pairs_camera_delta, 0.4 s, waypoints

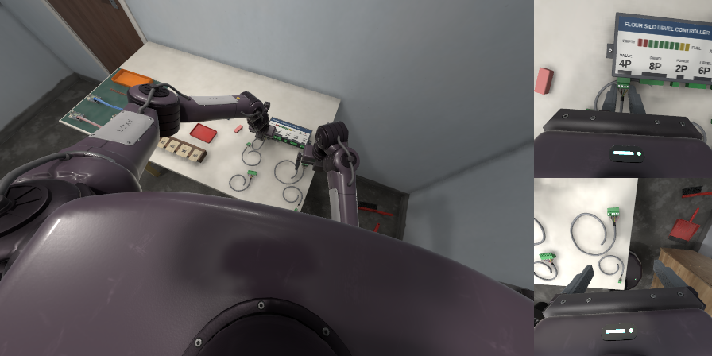R 173 -30 667, 0 39 92, 97 21 -9, 110. L -6 -202 862, 14 7 99, 92 37 -15, 20. Camera 751, 0 -39 -92

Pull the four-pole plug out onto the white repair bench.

R: position x=-1 y=+1 z=-2 rotation rx=+0.1 ry=+0.0 rz=+0.0 | L: position x=-8 y=+16 z=-8 rotation rx=-0.3 ry=-0.2 rz=+0.1 grip=-20
